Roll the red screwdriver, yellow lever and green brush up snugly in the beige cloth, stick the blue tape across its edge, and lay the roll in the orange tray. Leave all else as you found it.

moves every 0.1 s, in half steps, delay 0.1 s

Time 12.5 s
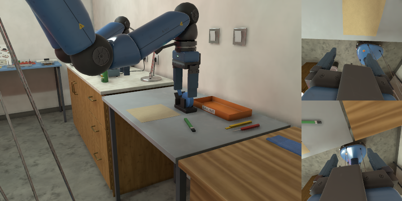C517 R526552442500600500531500405094e466515395 L466555555500600500531500405094e418520496

hold
B501501500
B504504501
R500500500 L500500500 B507509502
B511513503
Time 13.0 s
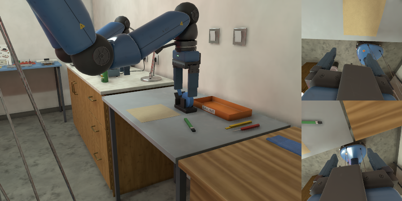C517 R527552444500600500531500405094e467515397 L466554557500600500531500405094e419520498

B515517504
B518521505
B521524506
B524527507
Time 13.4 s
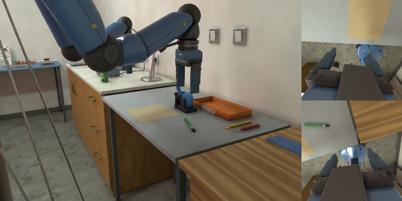C517 R531552458500600500532500405094e471515409 L469555570500600500533500405094e422520510

B526530507
B528533508
B530535509
B532537509
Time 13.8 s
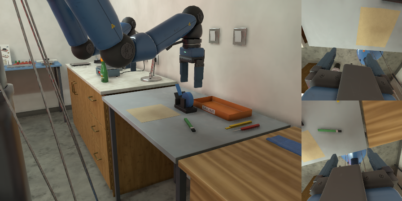C517 R537552479500600500535500406094e479515429 L472555589500600500535500406094e427520528

B533539509
B534540509
B534540510
B535540510
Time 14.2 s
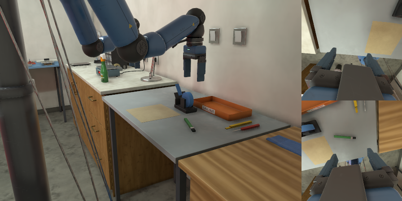C517 R544552505500600500537500407094e487515453 L476555613500600500538500407094e433520550

B534540510
B534539509
B533538509
B531536509
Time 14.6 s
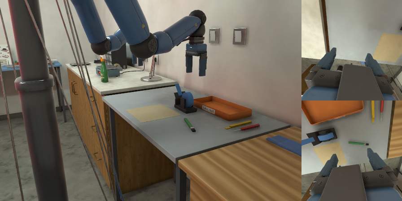C517 R550552531500600500540500408094e495515477 L479555637500600500540500409094e437520573

B529534508
B527532508
B525529507
B523526506
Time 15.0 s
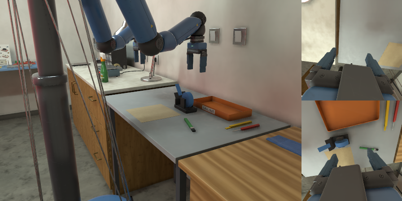C517 R554552552500600500542500409094e500515497 L480555657500600500543500410094e441520592

B520522505
B516519505
B513515504
B510511503
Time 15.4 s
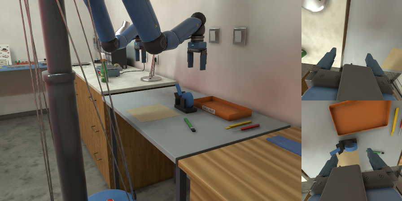C517 R557552566500600500544500410094e504515510 L481555669500600500544500410094e442520603

B506507502
hold
hold
hold
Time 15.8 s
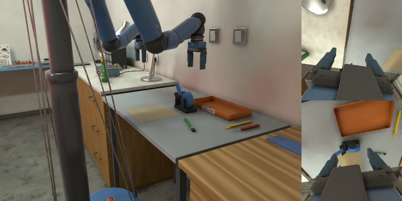C517 R557552568500600500544500410094e504515512 L481555671500600500544500410094e443520605

hold
hold
hold
R512510486500500498460 L507506482500508500460
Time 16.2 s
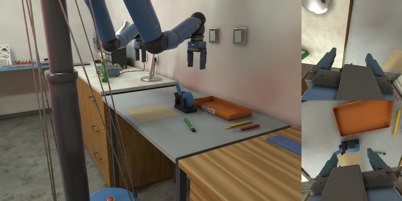C517 R557552567500600500544500410094e504515512 L481555671500600500544500410094e443520605

R525520461500500496460 L517510455500516498460
R538532435500500494460 L528514423498524496460
R551542414500502492500 L537518399498532496500
R559548404500502490460 L543522389498536496500
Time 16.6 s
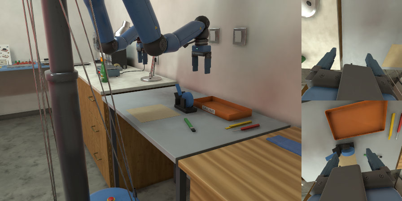C517 R565559555504600500544498410073e503518505 L487558656502600499527499404084e440524595

R561550404500500490460 L545524387498538496460
R561550406500500490473 L543526389496540494500
R559550408500502490500 L541526391496538494500
R559550406500502490500 L543526389496538496500
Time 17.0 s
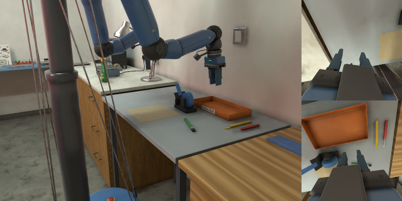C517 R577569536510600500543495410031e503520498 L495563633504600497501497400054e436526586

R561548406500502490500 L543526387496538496500
R561550404500500490500 L543526387496538494500
R561550404500500490500 L545524387496538494500
R559548408500502490500 L545524387496538494500
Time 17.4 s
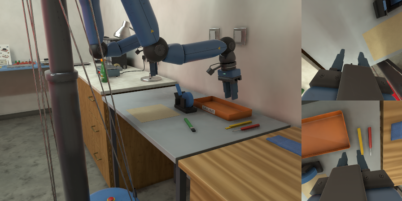C517 R590581515517599500542493410031e504521491 L504569608506600493472495404044e431526579

R557544414500502490500 L545524387496540494500
R544534433498500492500 L543526387496540496500
R531522455498500494500 L543526387496538496500
R517510477 L545524387496538494500
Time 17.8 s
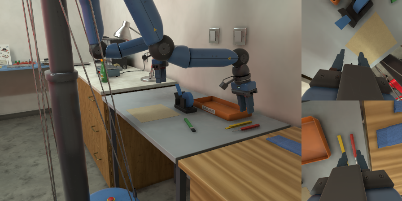C517 R602590497523597499541490409031e510519486 L515575580506599489441495419044e433526577

L545524389496538494500
L545524389496538494500
L543524387496538494500
L544524385496538494500
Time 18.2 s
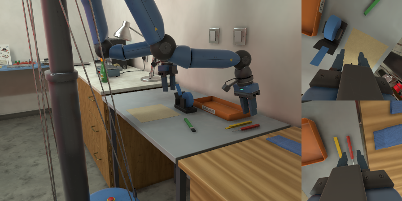C517 R602590496523597499541489409031e511519485 L524581554506599485420496440044e442525574

L545524387496538494500
L545522387496538496500
L545522387496538496500
L545522389496538494500
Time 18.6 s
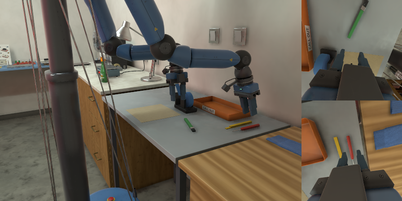C517 R602590496523597499541489409031e511519485 L533587529504598482406497467044e456521566

L541520397498536494500
L532514421498528496500
L520508447498518498500
L513504474498508498500
